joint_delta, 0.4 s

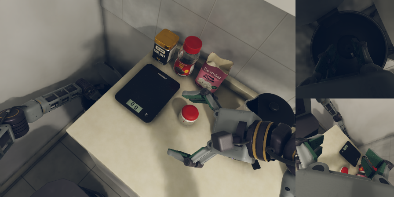R joints 111 39 -62 76 -44 96 -61, 518 -107 1196, -9 76 -65, 87 38 32, 112. L joints 47 37 -61 44 -110 46 -10, 716 445 373, 35 -7 -93, -19 -98 0, 50. Torso joints 77. Camera 321 -118 1607, 42 22 -88, 62 -78 10

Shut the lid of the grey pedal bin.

L500501499504498501504500
